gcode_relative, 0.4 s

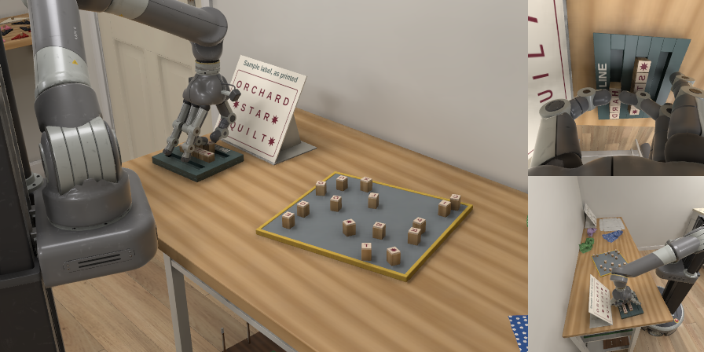R 372 442 41, -9 -5 -100, -88 -46 10, 11, tips 0 -20 158, 30 97 176, 0 15 160, -30 103 173. Base. Camera 45 -1201 748, 24 87 -44, 95 -30 -5

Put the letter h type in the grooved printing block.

G91 G1 X-1.3 Y-0.5 Z-2.3 A0.2 B-0.3 C0.0 S0.0
